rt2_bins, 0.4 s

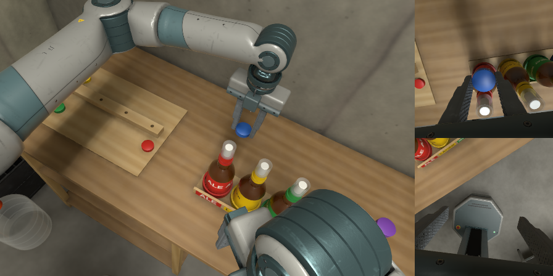R 442 -4 387, 0 0 -100, 0 -100 0, 128. L 638 333 256, 0 0 -100, 63 -78 -1, 41. Base. Camera 334 -5 848, 28 48 -83, 92 -37 10

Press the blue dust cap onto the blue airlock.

0 128 128 128 128 128 128 0 159 64 143 128 128 128 193 128 128 128
